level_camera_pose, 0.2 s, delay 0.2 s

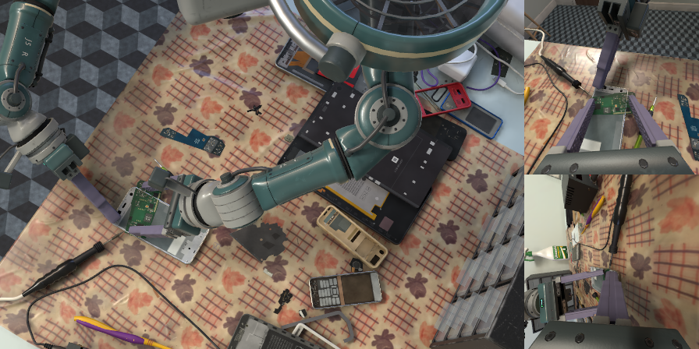R -177 1034 252, 60 56 -57, -40 83 39, 0. L -127 1034 263, -63 76 15, 23 0 97, 63. Camera 1056, 5 95 30, 100 -6 0
R456759313560556443460583539000 L468759316437576515523500597063

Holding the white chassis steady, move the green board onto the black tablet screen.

L468756317437577512519500598060
